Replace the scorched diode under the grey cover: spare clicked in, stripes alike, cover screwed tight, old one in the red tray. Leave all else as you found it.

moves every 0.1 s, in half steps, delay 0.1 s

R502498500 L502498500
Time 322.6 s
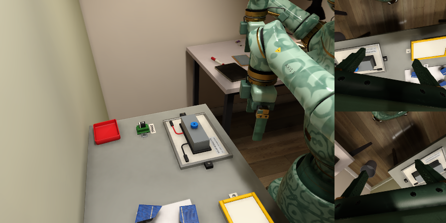C535 R567584449500600500485500401110e589539517 L548598371500600500485500401110e569560304

R502494500 L502494500
R504480500e508482499 L502482500e512468499
R504464498500500502500e515464496 L504466498500500502500e520444498
R506452499e519452494 L506450499e524434501
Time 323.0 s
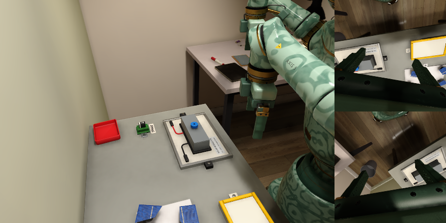C535 R568579449499600500485500401110e591535517 L549592371499600500485500401110e572553304

R504446498e519450492 L504444500e522434505
R500454500e517456494 L500454500e516446504
R500462500e515460496 L500462500e514454502
R502464500e513460495 L500462500e514454504
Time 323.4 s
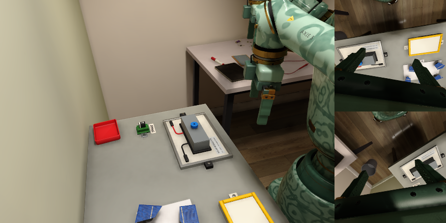C535 R568570449500600500485500401110e595525516 L549584371499600500485500401110e575541305

R502458500e515458496 L502458500e514450504
R500462500e513460495 L502462500e512454503
R498462500e513458494 L500460500e512452503
R498460500e513458494 L498462500e512450503
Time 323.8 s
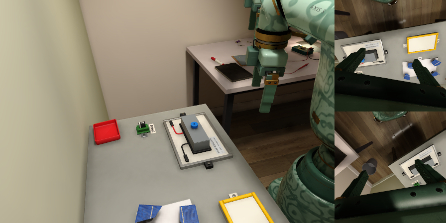C535 R567561449500600500485500401110e598516515 L549575371499600500485500401110e578530306

R500468502e510462497 L498468500500500500500e510454503
R500480502e506472499 L500480502e508464503
R498494500 L498494502e504482502
hold
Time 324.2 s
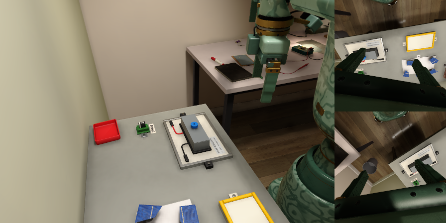C535 R567557449500600500485500401110e599510514 L548570371499600500485500401110e580522307

hold
R502496500500500500500 L502496498500500500500
hold
hold
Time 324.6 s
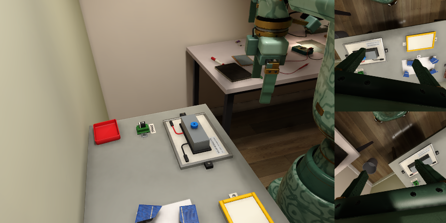C535 R567557449500600500485500401110e599510514 L548571371500600500485500401110e580523307

B502500502
B505500505
B508500507
B511500509
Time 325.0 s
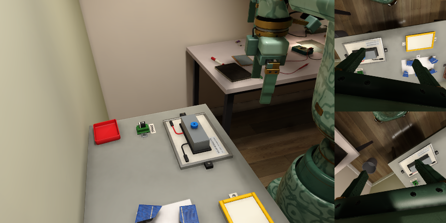C535 R564557448500600500487500401110e596510513 L546571369500600500486500401110e579523306

B513501512
B516501515
B518500516
B520500518
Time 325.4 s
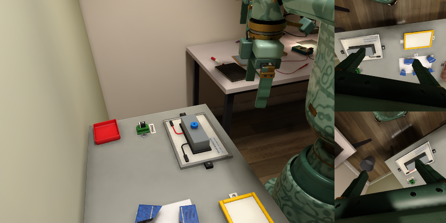C535 R557557444500600500491500400110e585510511 L542570365500600500490500400110e577523303

B522501519
B524501521
B524501522
B525501523
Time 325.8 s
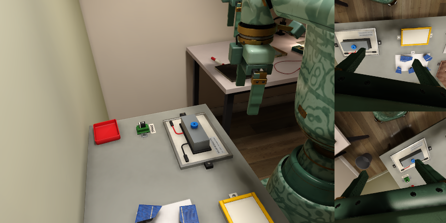C535 R545557439500600500497500400110e569510507 L535571359500600500496500400110e574523299

B526501523
B527501524
B526501524
B525501523
